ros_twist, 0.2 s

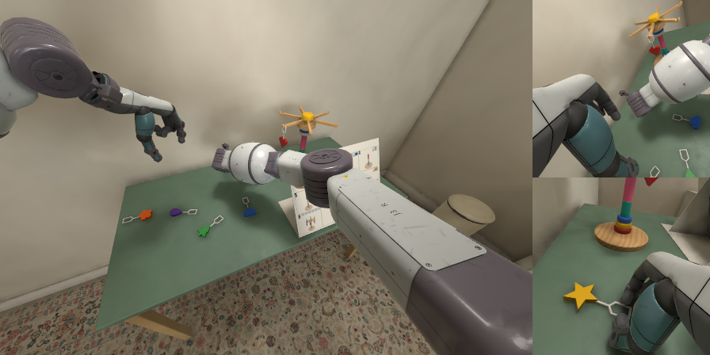R 919 33 0, 38 0 -93, 5 -100 2, 7, tips 25 39 134, 26 78 136, 9 54 93. L 662 250 366, 1 0 -100, -92 39 -1, 48, tips 21 -11 153, 21 -104 155, 9 -55 93. Base. Head -2 43. Camera 228 -3 643, 73 -3 -69, -4 -100 0

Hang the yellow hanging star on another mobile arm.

right_twist: {linear: {x: 0.000, y: 0.000, z: 0.000}, angular: {x: 0.00, y: 0.00, z: 0.00}}
right_gripper: {position: 0.010}
right_thumb: {thumb_x: 0.005, thumb_y: 0.004, thumb_z: -0.002}
right_index: {index_x: 0.000, index_y: 0.000, index_z: 0.000}
right_middle: {middle_x: 0.000, middle_y: 0.001, middle_z: -0.017}
left_twist: {linear: {x: 0.000, y: 0.000, z: 0.000}, angular: {x: 0.00, y: 0.00, z: 0.00}}
left_gripper: {position: 0.048}
left_thumb: {thumb_x: 0.000, thumb_y: 0.000, thumb_z: 0.000}
left_index: {index_x: 0.000, index_y: 0.000, index_z: 0.000}
left_middle: {middle_x: 0.000, middle_y: 0.000, middle_z: 0.000}
cmd_vel: {linear: {x: 0.000, y: 0.000}, angular: {z: 0.00}}
head: {pan: 0.00, tilt: 0.00}
